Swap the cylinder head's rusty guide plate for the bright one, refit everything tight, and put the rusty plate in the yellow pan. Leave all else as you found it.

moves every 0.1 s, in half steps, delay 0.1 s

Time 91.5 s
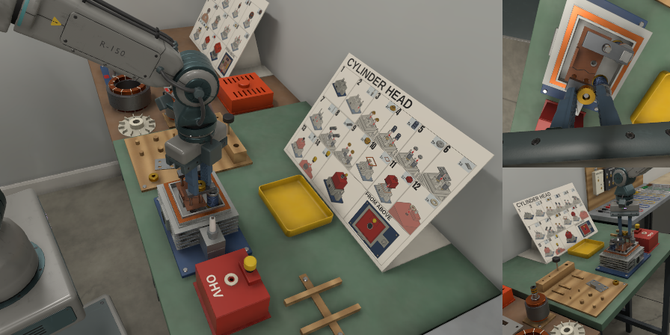C541 R482631384500600500565500576032e406532361

R500500500500608500500
R500500500500614500500
R500500500501614499500
R500500500501612499500
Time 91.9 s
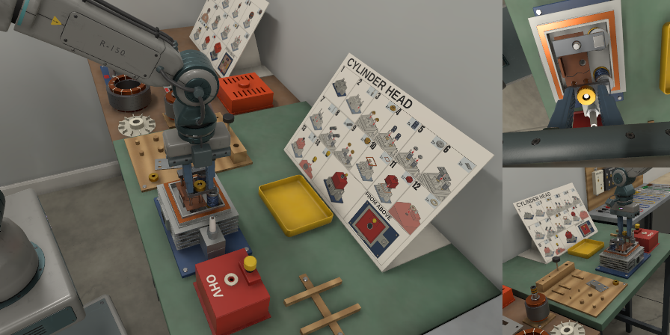C541 R482631384500600500599500513029e406532362

R500498500500612500500
R500498500501614501500
R500500500501614501500
R500500500501612499500
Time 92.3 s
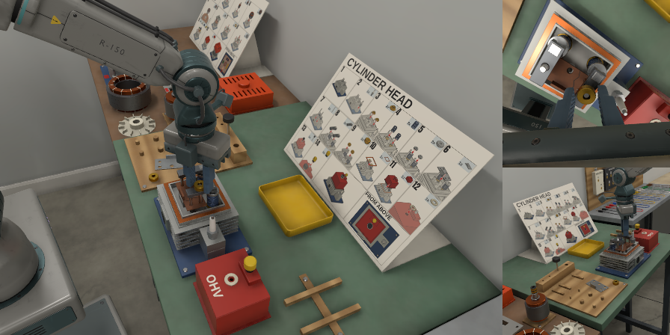C541 R482630384500600500579500438029e406532362

R500500500500612500500
R500500500500612500500
R500500500500614500500
R500500500501614499500
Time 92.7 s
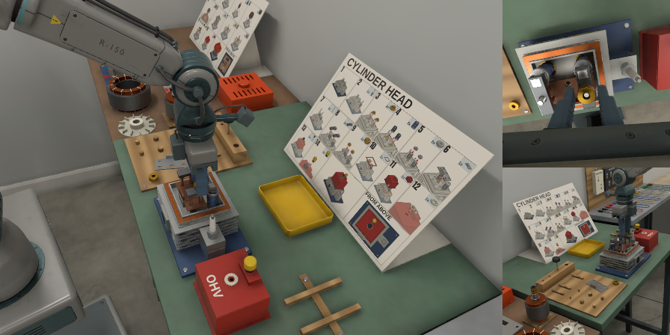C541 R482630384500600500512500401029e406532363

R500500500501612499500
R500500500503612500500
R500500500501612501500
R500500500500606500500
